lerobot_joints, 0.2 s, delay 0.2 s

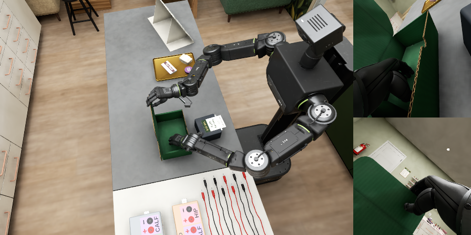R joints 68 24 -65 88 -10 -53 72, 717 -51 284, 79 9 -60, 60 6 80, 14, tips 13 24 104, 20 54 105, 5 48 105, -8 34 55, -18 33 50. L joints 76 26 -97 70 87 -36 -8, 615 51 14, 0 -1 -100, -63 78 -1, 46, tips 13 -11 104, 17 -71 105, 3 -69 105, -11 -70 102, -23 -72 92. Torso joints 692. Base. Camera 679 547 1156, -6 -50 -86, -98 20 -4
{"right_j1.pos": 67.8, "right_j2.pos": 23.8, "right_j3.pos": -65.0, "right_j4.pos": 88.4, "right_j5.pos": -10.0, "right_j6.pos": -52.7, "right_j7.pos": 72.1, "right_grip.pos": 18, "right_thumb_x.pos": 13.0, "right_thumb_y.pos": 23.7, "right_thumb_z.pos": 104.3, "right_index_x.pos": 19.9, "right_index_y.pos": 53.7, "right_index_z.pos": 105.1, "right_middle_x.pos": 5.4, "right_middle_y.pos": 47.8, "right_middle_z.pos": 105.4, "right_ring_x.pos": -8.1, "right_ring_y.pos": 33.9, "right_ring_z.pos": 55.3, "right_little_x.pos": -18.1, "right_little_y.pos": 32.7, "right_little_z.pos": 50.2, "left_j1.pos": 75.6, "left_j2.pos": 25.5, "left_j3.pos": -96.7, "left_j4.pos": 69.8, "left_j5.pos": 86.8, "left_j6.pos": -36.2, "left_j7.pos": -7.7, "left_grip.pos": 57, "left_thumb_x.pos": 12.6, "left_thumb_y.pos": -11.2, "left_thumb_z.pos": 103.8, "left_index_x.pos": 17.4, "left_index_y.pos": -71.0, "left_index_z.pos": 105.3, "left_middle_x.pos": 3.2, "left_middle_y.pos": -68.8, "left_middle_z.pos": 104.8, "left_ring_x.pos": -10.7, "left_ring_y.pos": -69.8, "left_ring_z.pos": 102.3, "left_little_x.pos": -22.8, "left_little_y.pos": -72.2, "left_little_z.pos": 92.0, "t1.pos": 692.2, "forward.pos": 0.0, "left.pos": 0.0, "turn_left.pos": 0.0}

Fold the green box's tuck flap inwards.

{"right_j1.pos": 60.9, "right_j2.pos": 25.1, "right_j3.pos": -63.7, "right_j4.pos": 93.2, "right_j5.pos": -27.9, "right_j6.pos": -51.8, "right_j7.pos": 80.7, "right_grip.pos": 0, "right_thumb_x.pos": 14.9, "right_thumb_y.pos": 45.5, "right_thumb_z.pos": 96.2, "right_index_x.pos": 17.9, "right_index_y.pos": 43.8, "right_index_z.pos": 102.1, "right_middle_x.pos": 4.5, "right_middle_y.pos": 36.8, "right_middle_z.pos": 100.0, "right_ring_x.pos": -8.1, "right_ring_y.pos": 33.9, "right_ring_z.pos": 53.3, "right_little_x.pos": -18.1, "right_little_y.pos": 32.7, "right_little_z.pos": 48.2, "left_j1.pos": 74.5, "left_j2.pos": 25.0, "left_j3.pos": -97.0, "left_j4.pos": 68.3, "left_j5.pos": 87.1, "left_j6.pos": -35.9, "left_j7.pos": -8.8, "left_grip.pos": 56, "left_thumb_x.pos": 13.0, "left_thumb_y.pos": -11.0, "left_thumb_z.pos": 104.6, "left_index_x.pos": 17.3, "left_index_y.pos": -68.7, "left_index_z.pos": 105.7, "left_middle_x.pos": 3.0, "left_middle_y.pos": -68.4, "left_middle_z.pos": 105.0, "left_ring_x.pos": -10.7, "left_ring_y.pos": -70.0, "left_ring_z.pos": 102.3, "left_little_x.pos": -22.8, "left_little_y.pos": -71.5, "left_little_z.pos": 91.9, "t1.pos": 691.3, "forward.pos": 0.0, "left.pos": 0.0, "turn_left.pos": 0.0}
